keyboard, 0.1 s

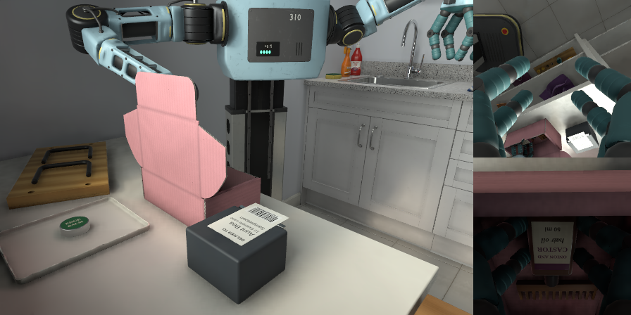R -125 323 705, 0 100 0, 71 0 70, 40, tips 19 -28 131, 19 29 131, -19 28 131, -19 -29 131. L 454 17 705, 0 100 0, 24 0 -97, 39, tips 19 28 131, 19 -28 131, -19 -28 131, -19 28 131. Base. Camera 348, 0 33 94, 100 0 0

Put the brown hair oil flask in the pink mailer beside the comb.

R> z5 thumb 0 -2 0 index 0 3 0 middle 0 3 0 ring 0 -2 0
